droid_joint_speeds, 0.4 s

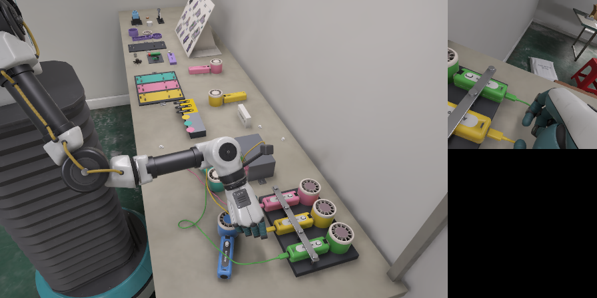R joints 10 36 75 -5 -80 111, 412 -611 61, 29 -11 -95, -32 -95 1, 10, tips 17 29 106, 18 65 108, 6 44 74, -10 40 66, -22 40 59. Torso joints 410. Base. Camera 86 -948 729, 40 64 -66, 85 -52 1

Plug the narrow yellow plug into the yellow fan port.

[-0.04, 0.03, 0.07, 0.04, -0.04, 0.02, 0.90, 0.000, 0.000, 0.000, 0.000, 0.000, 0.000, 0.000, 0.000, 0.000, 0.000, 0.000, 0.000, 0.002, -0.003, 0.003, 0.000, 0.000, 0.000, 0.000]
